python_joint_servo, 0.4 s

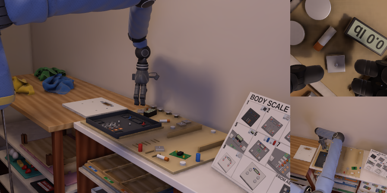R joints 98 3 -124 72 -61 18 -63, 870 70 57, -2 -1 -100, -72 -70 2, 40, tips 0 -33 161, 15 31 159, -15 29 160. Torso joints 805. Base. Camera -240 -1405 588, 59 77 -26, 80 -61 2
arm.servo_j([1.712, 0.051, -2.168, 1.257, -1.057, 0.319, -1.102])
arm.gripper.move(0.040)
arm.move_thumb(0.000, -0.033, 0.161)
arm.move_index(0.015, 0.031, 0.159)
arm.move_middle(-0.015, 0.029, 0.160)
torso.move(0.805)
base.move(0.000, 0.000, 0.000)

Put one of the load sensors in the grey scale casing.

arm.servo_j([1.705, 0.048, -2.170, 1.251, -1.054, 0.316, -1.102])
arm.gripper.move(0.039)
arm.move_thumb(0.000, -0.031, 0.159)
arm.move_index(0.015, 0.028, 0.159)
arm.move_middle(-0.015, 0.028, 0.159)
